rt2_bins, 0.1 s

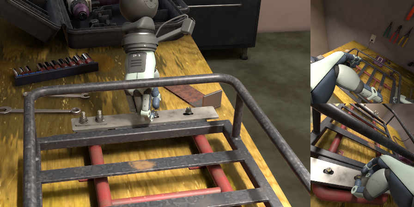R 583 -155 978, -22 11 -97, 74 67 -9, 10, tips 14 23 91, 14 56 91, 5 36 62, -8 34 55. L 517 159 1352, 33 -78 -53, -86 -48 17, 81, tips 13 10 103, 18 -89 104, 3 -89 105, -11 -90 102. Camera 1046 505 1470, -50 -71 -50, -83 56 2

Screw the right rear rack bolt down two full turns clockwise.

0 128 128 128 128 128 128 240 128 130 128 128 126 128 128 128 128 128 128 128 128 128 128 128 128 128 0 128 128 128 128 128 128 128 128 128 128 128 128
